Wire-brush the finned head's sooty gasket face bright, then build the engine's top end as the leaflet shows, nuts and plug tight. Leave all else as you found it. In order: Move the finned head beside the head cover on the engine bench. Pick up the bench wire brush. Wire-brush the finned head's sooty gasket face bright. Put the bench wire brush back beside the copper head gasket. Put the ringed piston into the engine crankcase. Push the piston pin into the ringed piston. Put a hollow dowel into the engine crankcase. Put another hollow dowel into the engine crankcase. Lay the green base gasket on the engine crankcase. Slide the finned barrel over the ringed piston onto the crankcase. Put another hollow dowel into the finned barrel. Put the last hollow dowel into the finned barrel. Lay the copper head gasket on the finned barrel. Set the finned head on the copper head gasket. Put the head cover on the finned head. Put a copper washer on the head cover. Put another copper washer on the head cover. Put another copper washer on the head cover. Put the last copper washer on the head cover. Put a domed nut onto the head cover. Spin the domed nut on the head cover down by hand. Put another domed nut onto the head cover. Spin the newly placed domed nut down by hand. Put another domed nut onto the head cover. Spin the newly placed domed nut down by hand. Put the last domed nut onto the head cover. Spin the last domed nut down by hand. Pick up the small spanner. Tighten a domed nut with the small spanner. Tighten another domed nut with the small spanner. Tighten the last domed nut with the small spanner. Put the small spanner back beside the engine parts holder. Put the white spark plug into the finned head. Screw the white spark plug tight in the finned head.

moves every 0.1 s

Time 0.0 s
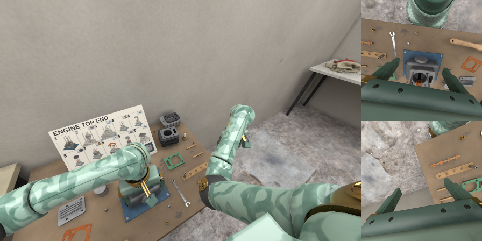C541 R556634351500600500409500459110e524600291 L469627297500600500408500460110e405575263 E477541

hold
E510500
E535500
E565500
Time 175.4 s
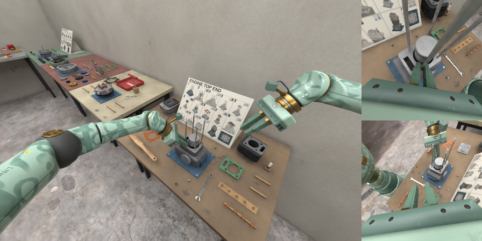C541 R554583333433574495492500600019e625535273 L506628356567574506509500400009e424565301 E500541

hold
hold
hold
R502507501500505499514 L499498500500500500510
R505518502501511499540
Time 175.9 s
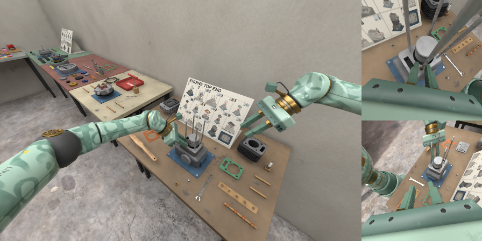C541 R555585334434575498497500600047e625536272 L506628356567574507509500400019e424565301 E500541

R508536502501517499540
R509550504501520499537 L499498499
R508557505500521500500 L493495499
R507558506500522502500 L484490498
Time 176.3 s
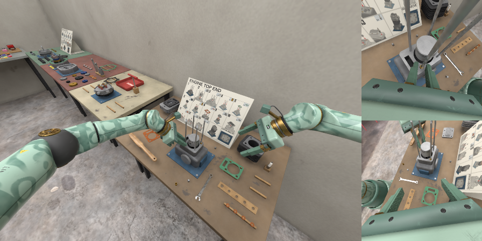C541 R558606336437576517525500597096e628542267 L504626356567574507509500400019e422564301 E500541

R508557505501521503500 L474483495
R510557503502520504500e500519495 L467475492
R512557501503518505500 L458468487
R512555500504516506500 L452464482
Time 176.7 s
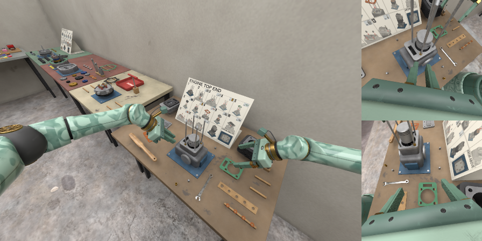C541 R562630337439571536551500586096e628551265 L489616352566574507510501400019e407558298 E500541

R511547498504513505500 L448462479
R509536498503510504500 L448462478
R508526499502507503500 L448462477
R506519499502505502500 L449463477
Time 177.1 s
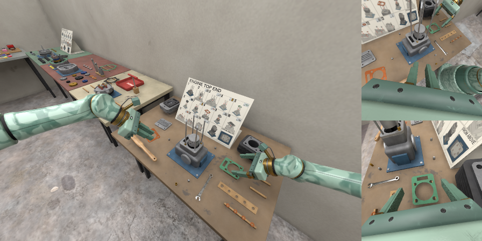C541 R566644337441566546562500579096e627563262 L467600343566574508510501401019e387549286 E500541

R503512499501504502500 L448463477
R502508499 L449464478
R501505499501501501500 L458469481
R501503500 L468477485
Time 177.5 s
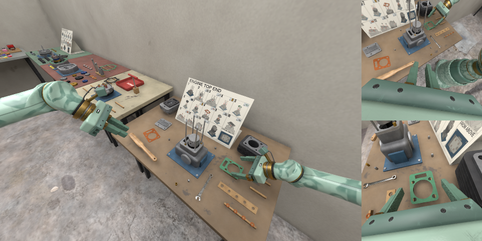C541 R567648336441564549564500577096e626567260 L448586335566574507510501400019e373542271 E500541

L480485491
L489492495
hold
L499499499
R500500499
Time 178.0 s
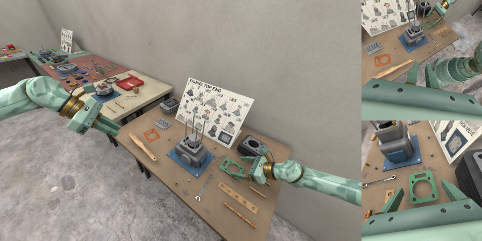C541 R567648336441564549564500577096e626568259 L444583333566574507509501400019e371540267 E500541

hold
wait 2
R499506499500501500500
R498511498
R498513499
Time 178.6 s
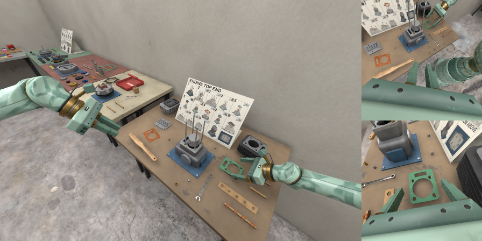C541 R566650336441564549564500576096e625570259 L444583333566575507509500400019e371540267 E500541

R500512499
R500508500
R500505500
hold
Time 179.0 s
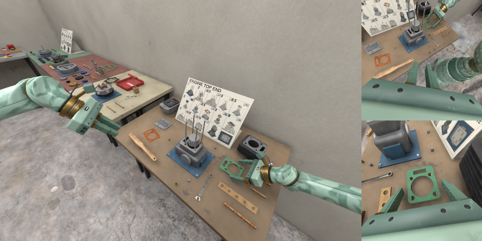C541 R566654336441564549564500576096e624573259 L444583333566575507509500400019e371540267 E500541

hold
hold
R501499499500500499469
hold
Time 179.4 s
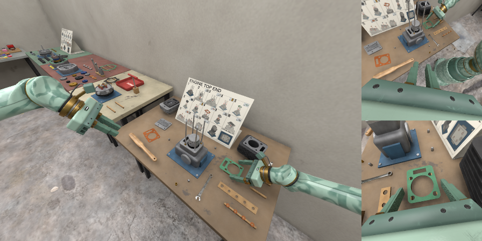C541 R566654336442565549564500576079e624573259 L444583333566575507509500400019e371540267 E500541

R500499500500500500500
hold
hold
hold
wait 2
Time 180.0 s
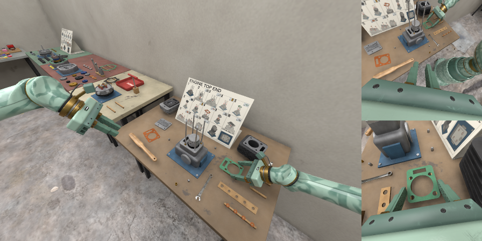C541 R566654336442565549564500576079e624573259 L444583333566575507509500400019e371540267 E500541

R500493500
R500485499
R499473498499499501500
R496463497497497503500
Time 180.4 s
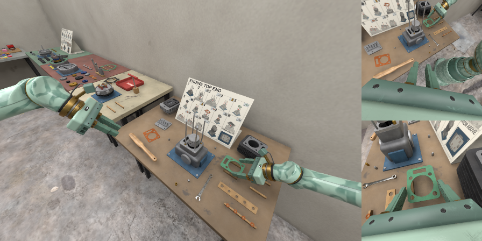C541 R566646335441565548564501577079e626568259 L444583333566575507509500400019e371540267 E500541

R492451497495496505500
R488442496495495507500
R484437497496494507500
R480437500497494505500
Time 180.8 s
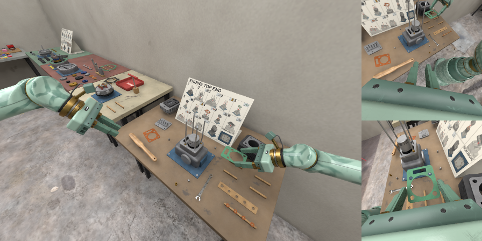C541 R561622335432562540558511581079e631555258 L444583333566575507509500400019e371540267 E500541

R478438504499495503500
R476440507501496501500
R474441510503497498500e498478512
R471444512505498496500e495477517
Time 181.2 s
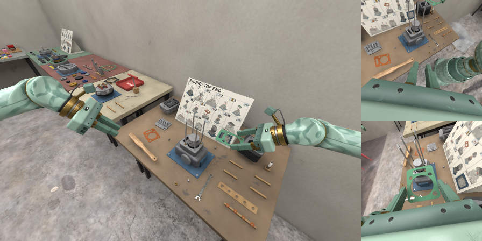C541 R552601337430561537554511583079e631546261 L444583333566575507509500400019e371540267 E500541

R468447516506500495500
R465451518506501495500
R459459522506502495500
R455471524505504495500
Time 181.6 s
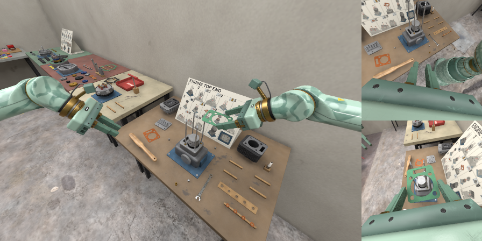C541 R534579347436564544555498583079e625538273 L444584333566575507509500400019e371540267 E500541

R455487523503505497500
R461501519501506499500
R470511514499506501500e476503525
R478514509498504502500e481505518
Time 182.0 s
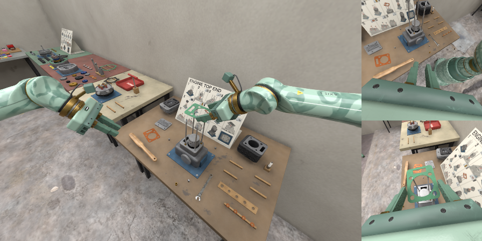C541 R519580354441564549562497579079e613536287 L444584333566575507509500400019e371540267 E500541

R485514506498503502500
R490511504498502502500
R495507502
R497504501499501501500
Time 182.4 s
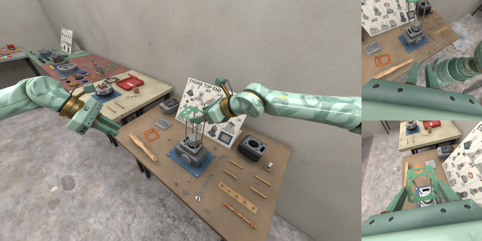C541 R515584356441564549563500577079e609538291 L444583333566575507509500400019e371540267 E500541

R499502500
R499501500
hold
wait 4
R501501499
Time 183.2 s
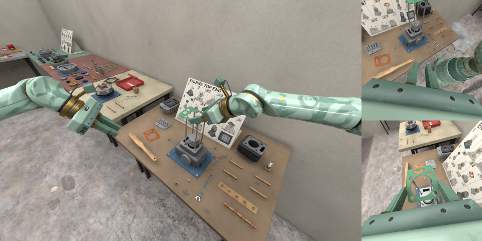C541 R515585356441564549564500577079e608539291 L444583333566575507509500400019e371540267 E500541

R501503499500500499500
R501504499
R501504499500500499500
R502504499
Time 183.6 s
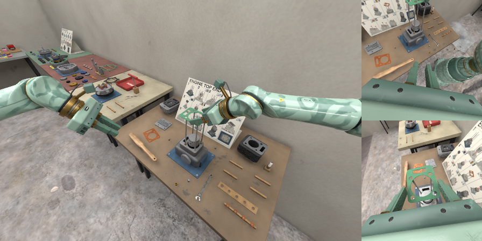C541 R515586356442565549564500577079e608539291 L444583333566575507509500400019e371540267 E500541

R501504499
R500504500
R500503500
R500503499
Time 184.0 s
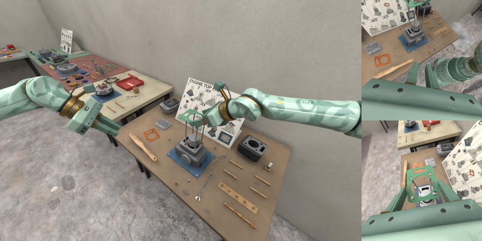C541 R516588356442565549564500577079e608540291 L444583333566575507509500400019e371540267 E500541

R500503499
R500503499
R500503500
R500502500
